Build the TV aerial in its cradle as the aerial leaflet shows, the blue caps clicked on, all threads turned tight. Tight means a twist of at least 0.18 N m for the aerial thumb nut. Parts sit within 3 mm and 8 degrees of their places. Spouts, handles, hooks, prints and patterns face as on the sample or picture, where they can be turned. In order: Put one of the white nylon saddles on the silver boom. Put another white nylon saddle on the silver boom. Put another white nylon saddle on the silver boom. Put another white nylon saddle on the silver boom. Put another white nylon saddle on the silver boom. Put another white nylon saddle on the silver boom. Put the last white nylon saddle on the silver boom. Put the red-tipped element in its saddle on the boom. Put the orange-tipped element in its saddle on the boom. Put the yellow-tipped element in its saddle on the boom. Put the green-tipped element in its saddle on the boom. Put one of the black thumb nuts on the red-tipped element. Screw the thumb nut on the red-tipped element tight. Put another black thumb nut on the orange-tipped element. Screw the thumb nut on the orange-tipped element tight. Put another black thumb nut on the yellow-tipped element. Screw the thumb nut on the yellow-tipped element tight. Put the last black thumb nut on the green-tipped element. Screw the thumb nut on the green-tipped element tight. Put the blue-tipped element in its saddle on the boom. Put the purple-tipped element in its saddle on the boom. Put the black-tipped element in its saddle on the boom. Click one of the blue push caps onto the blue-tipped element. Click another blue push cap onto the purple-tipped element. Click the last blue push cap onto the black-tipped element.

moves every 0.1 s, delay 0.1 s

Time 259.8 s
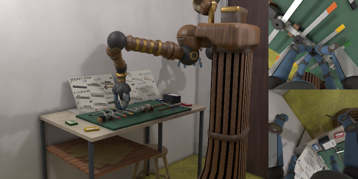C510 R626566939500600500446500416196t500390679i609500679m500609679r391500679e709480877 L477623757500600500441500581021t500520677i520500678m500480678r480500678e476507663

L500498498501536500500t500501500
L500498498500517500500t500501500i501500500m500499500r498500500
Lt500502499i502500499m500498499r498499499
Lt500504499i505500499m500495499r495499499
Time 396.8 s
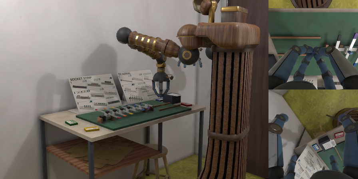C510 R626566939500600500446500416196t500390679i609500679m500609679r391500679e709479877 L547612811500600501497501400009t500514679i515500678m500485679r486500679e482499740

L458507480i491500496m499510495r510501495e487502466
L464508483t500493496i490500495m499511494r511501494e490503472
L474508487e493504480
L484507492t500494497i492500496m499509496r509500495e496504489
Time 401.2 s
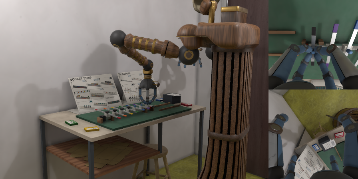C510 R626566939500600500446500416196t500390679i609500679m500609679r391500679e709479877 L523623800500600500497500400015t500516678i518500677m501482678r483500678e475504721

L500491499
L500481499t500504501i503500501m500497501r497500501
L500468498t500509500i508500500m500491500r492500500e504480494
L501457498t500514500i514500500m500486500r487500500
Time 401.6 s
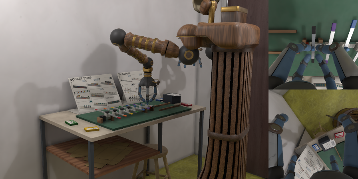C510 R626566939500600500446500416196t500390679i609500679m500609679r391500679e709479877 L523617800500600500497500400030t500525679i525500679m500476679r475500679e475502720

L501451498t500516500i517500500m500483500r483500500e500489484
L502449497t500517500i519500500m500482500r481500500e498496483
L502449495t500517500i519500500m500481500r481500500e496501483
L503450492t500512500e499496485
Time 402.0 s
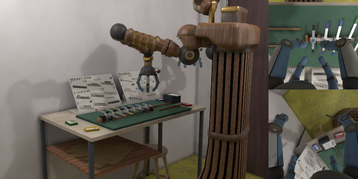C510 R627566939500600500446500416196t500390679i609500679m500609679r391500679e709479877 L524596800499600501497501400070t500545679i544500678m500456679r456500679e476494713

L505457489r492500500e500494487
L507463488e498503490
L506473488e498504492
L505484489
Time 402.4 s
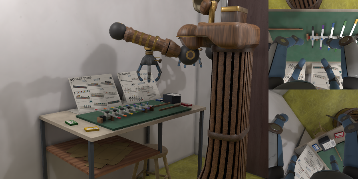C510 R626566939500600500446500416196t500390679i609500679m500609679r391500679e709479877 L526579796499600501497501400089t500554679i554500678m500446679r446500679e475493706

L503492494
L501498497
hold
hold
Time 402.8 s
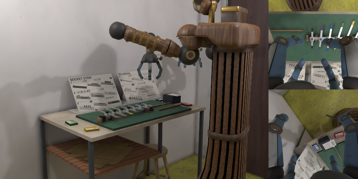C510 R626566939500600500446500416196t500390679i609500679m500609679r391500679e709479877 L527575794500600500497500400090t500555679i554500678m500446679r445500679e475492704

hold
hold
hold
hold
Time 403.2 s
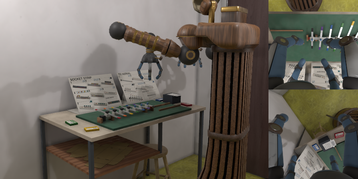C510 R626566939500600500446500416196t500390679i609500679m500609679r391500679e709479877 L527575794500600500497500400090t500555679i554500678m500446679r445500679e475492704

hold
hold
hold
hold
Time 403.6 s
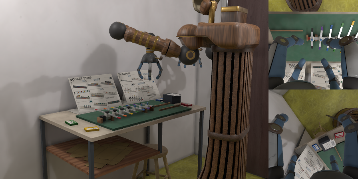C510 R626566939500600500446500416196t500390679i609500679m500609679r391500679e709479877 L527575794500600500497500400090t500555679i554500678m500446679r445500679e475492704

done
